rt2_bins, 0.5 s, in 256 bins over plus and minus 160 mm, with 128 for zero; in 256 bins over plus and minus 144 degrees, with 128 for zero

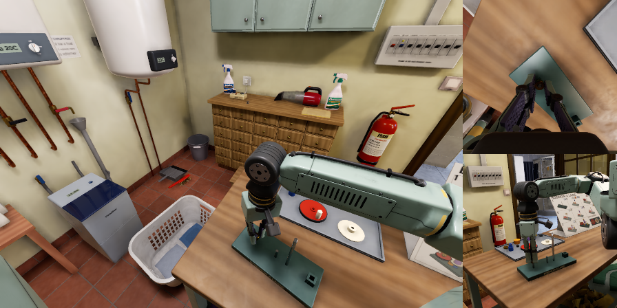R 511 116 907, 0 0 -100, 66 -75 1, 16. Base. Camera 233 43 1364, 72 40 -57, 49 -87 0

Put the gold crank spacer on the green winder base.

0 129 128 110 128 128 128 229 128 128 128
